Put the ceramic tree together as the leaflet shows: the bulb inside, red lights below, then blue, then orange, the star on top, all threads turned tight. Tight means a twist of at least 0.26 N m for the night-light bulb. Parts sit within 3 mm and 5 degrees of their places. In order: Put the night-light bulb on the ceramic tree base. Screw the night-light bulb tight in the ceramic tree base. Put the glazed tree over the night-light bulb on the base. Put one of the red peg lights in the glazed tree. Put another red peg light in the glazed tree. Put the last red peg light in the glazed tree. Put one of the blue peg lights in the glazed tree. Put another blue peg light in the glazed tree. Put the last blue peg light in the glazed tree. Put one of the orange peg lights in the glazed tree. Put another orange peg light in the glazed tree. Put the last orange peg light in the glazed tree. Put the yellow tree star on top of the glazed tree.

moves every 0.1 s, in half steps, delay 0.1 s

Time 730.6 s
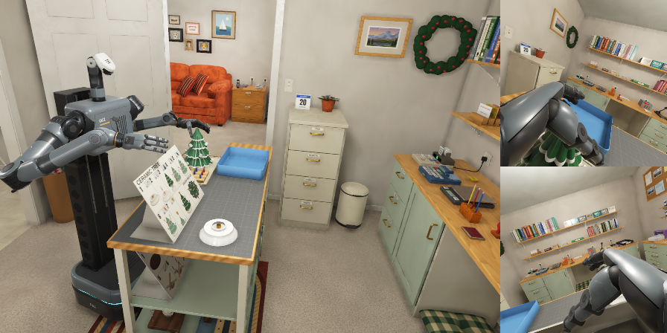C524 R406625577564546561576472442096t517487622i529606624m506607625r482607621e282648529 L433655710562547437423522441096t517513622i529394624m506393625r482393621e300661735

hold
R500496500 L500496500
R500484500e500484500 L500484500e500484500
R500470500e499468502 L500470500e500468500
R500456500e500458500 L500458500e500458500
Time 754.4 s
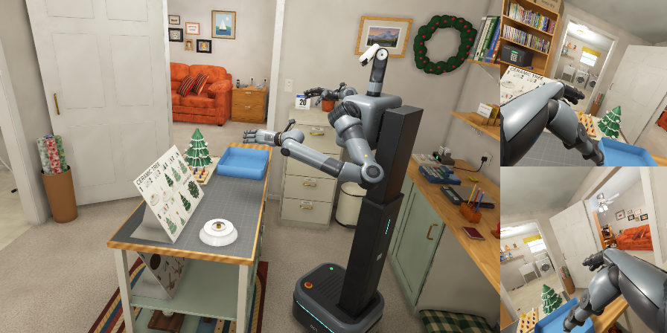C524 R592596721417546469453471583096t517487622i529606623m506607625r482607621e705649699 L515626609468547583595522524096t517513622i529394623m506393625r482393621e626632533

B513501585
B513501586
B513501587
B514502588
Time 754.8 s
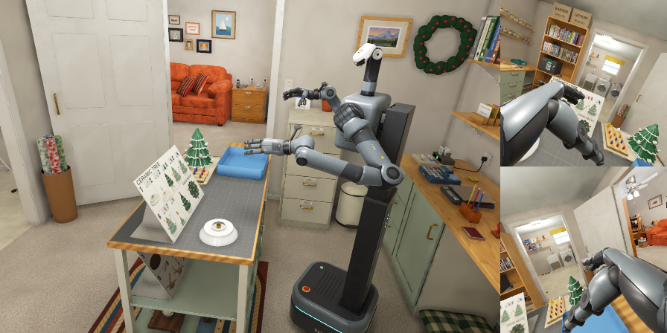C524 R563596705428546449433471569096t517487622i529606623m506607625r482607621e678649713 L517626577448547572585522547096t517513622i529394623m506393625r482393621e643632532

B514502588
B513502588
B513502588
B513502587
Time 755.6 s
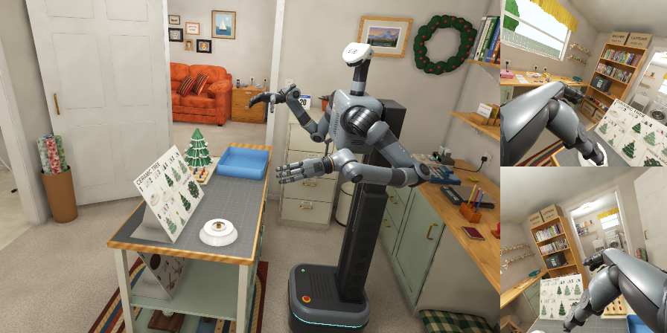C524 R519596652464546419408471525096t517487622i529606623m506607625r482607621e614649717 L544626518419547536550522584096t517513622i529394623m506393625r482393621e676632543

B512502583
B512502581
B512502578
B512502577
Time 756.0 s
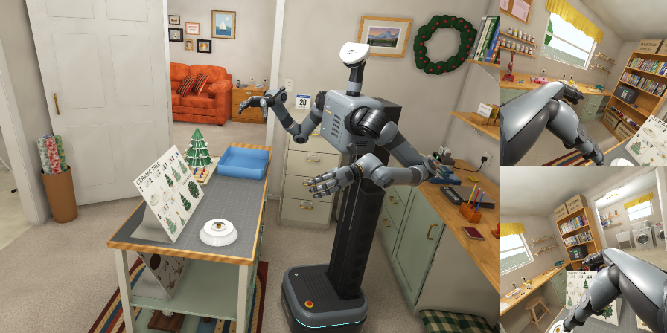C524 R510596620485546413404471501096t517487622i529606623m506607625r482607621e585649707 L567626497413547514527522594096t517513622i529394623m506393625r482393621e689632554

B511502575
B510502573
L500500500 B510502570
B510502569
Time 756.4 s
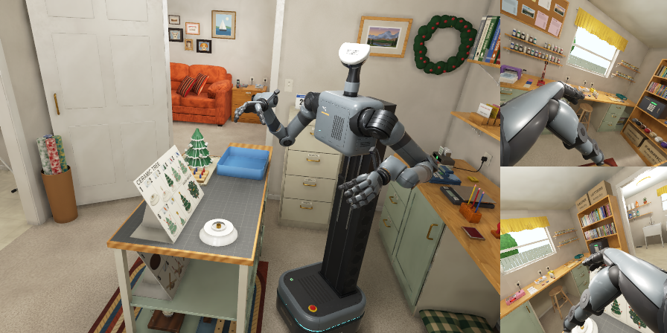C524 R508597591505546411406471480096t517487622i529606623m506607625r482607621e562649692 L591626484412547495506522597096t517513622i529394623m506393625r482393621e697632567

B510502565
B509502561
B508502557
B507502554
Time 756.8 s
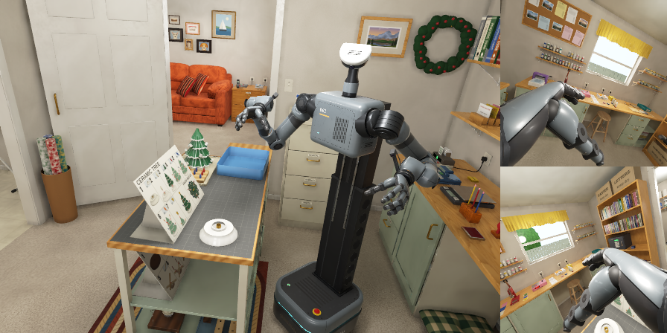C524 R512597565522546414412471462096t517487622i529606623m506607625r482607621e545649674 L614626476414547478487522597096t517513622i529394623m506393625r482393621e702632579

B507502552
L500498500 B507502549
B506502545
B505502540
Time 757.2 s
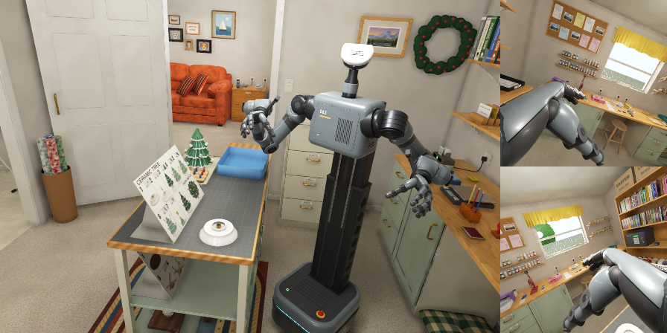C524 R519596547535546418419471449096t517487622i529606623m506607625r482607621e534649659 L633625474419547465472522593096t517513622i529394623m506393625r482393621e704632589

R499500502 L499500502 B505502535
B505502532
B504502528
B502502523
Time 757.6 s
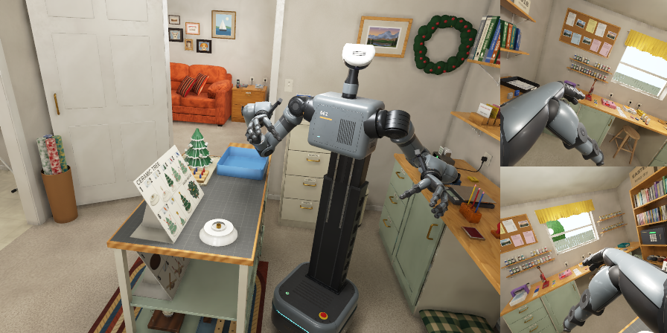C524 R524596534543546422424471441096t517487622i529606623m506607625r482607621e528649647 L646626474423547457463522590096t517513622i529394623m506393625r482393621e705632596

R499500502 B502502520
B501502517
R500498503 L497500500 B500502512
B499502507
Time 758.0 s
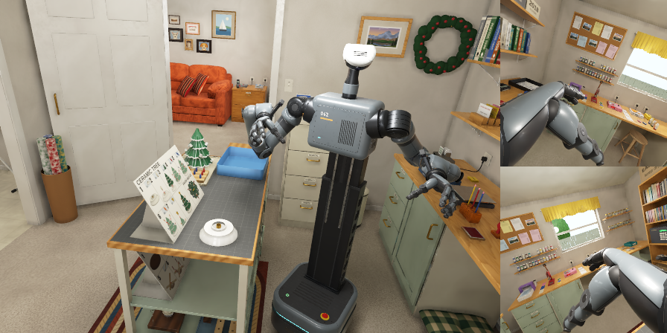C524 R527596529547546425427471437096t517487622i529606623m506607625r482607621e525649640 L652626475425547453458522588096t517513622i529394623m506393625r482393621e705632600

hold
hold
hold
hold
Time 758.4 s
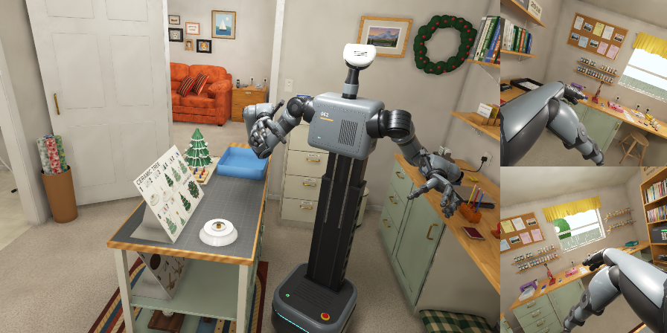C524 R528596528547546425428471437096t517487622i529606623m506607625r482607621e525649639 L653626475426547452457522588096t517513622i529394623m506393625r482393621e705632600

hold
hold
hold
R486488512497498483500t500504501i500496501m500496500r500496500 B500500500
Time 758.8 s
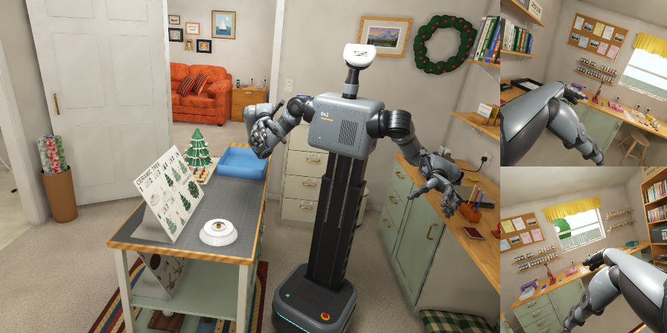C524 R528596528547546425428471437096t517487622i529606623m506607625r482607621e525649639 L653626475426547452457522588096t517513622i529394623m506393625r482393621e705632601

R471474526492496463500t500509502i499491501m500490500r501490500
R455464539490494446500t500510501i499488501m500488500r501488500
R445456549488492435500t500512500i499488500m500488500r501489500e525518489
R440452556484488430500t500511500i499489500m500488500r501488500e527518480
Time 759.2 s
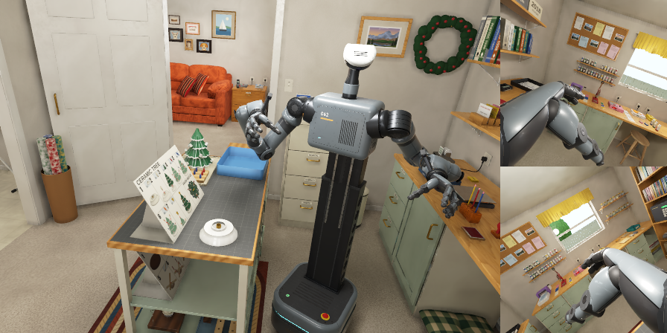C524 R522590534561525425424490435081t517497624i528594625m506596625r483595621e527651639 L653626475426547452457522588096t517513622i529394623m506393625r482393621e705632601

R436450558481488427500t500512500i499489500m500488500r501488500e522514479
R433448563479486426500t500507500i500497500m500498500r501493500e518512478
R431450566478484428500t501521498i499490499m500495499r500495500
R427454571476482426500t500503500i500497500m500496500
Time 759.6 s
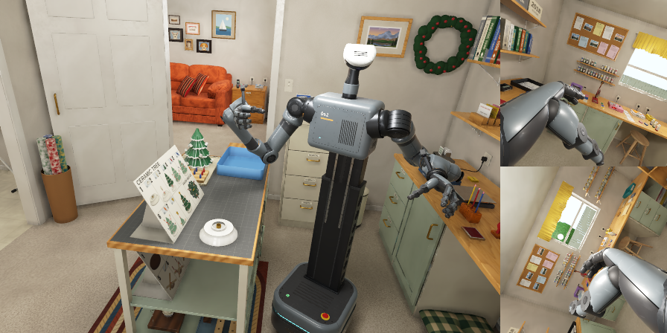C524 R508577548570479431434520427058t517510624i527584625m506586625r484583621e532654635 L653626475426547452457522588096t517513622i529394623m506393625r482393621e705632601

R424456576474482427500t500511499i499492500m500494500
R422460582471482427500t499494500i500502500m500498500
R422464585470480429500
R421472586470480432500t500493501m500501500e512506477
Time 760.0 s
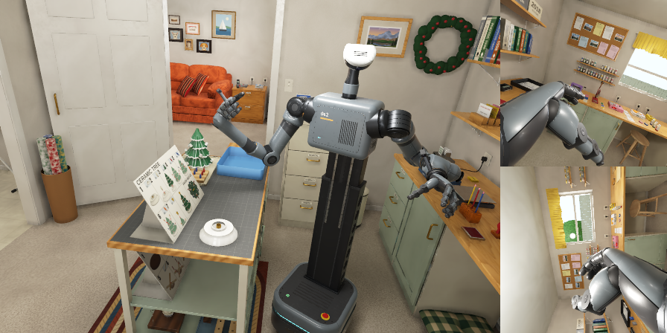C524 R491566565555434449460533414046t517517623i526579625m506580624r484581621e534655632 L653626475426547452457522588096t517513622i529394623m506393625r482393621e705632601

R418478591467478432500e512506477
R419486592463478434500
R421494593465478436500
R421502596462478436500
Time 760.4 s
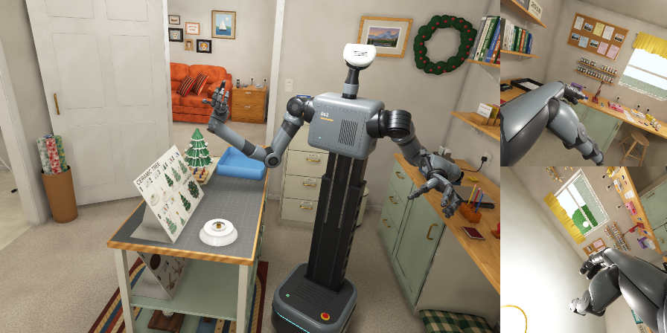C524 R473561586520405475490523403052t517512624i527581624m506581624r484581621e536656628 L653626475426547452457522588096t517513622i529394623m506393625r482393621e705632601

R423510597461478438500
R425520594460478439500
R425528594458476438500
R426538592458476438500
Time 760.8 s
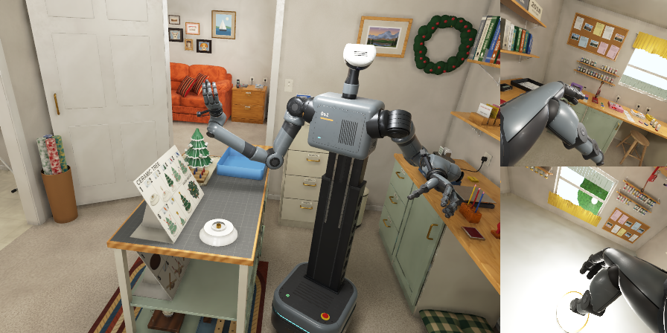C524 R455564608477403503512494401052t517512624i527581624m506581624r484581621e539657627 L653626475426547452457522588096t517513622i529394623m506393625r482393621e705632601

R428546591460476439500
R429556589458476438500
R433562583460478439500
R437570578463478439500
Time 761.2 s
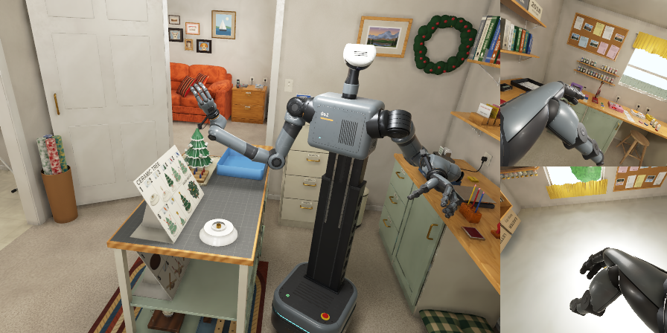C524 R438576628435426521519458411052t517512624i527581624m506581624r484581621e543658629 L653626475426547452457522588096t517513622i529394623m506393625r482393621e705632601

R438576573465478438500
R441584568467480437500
R442592564468482435500
R446596558468484435500
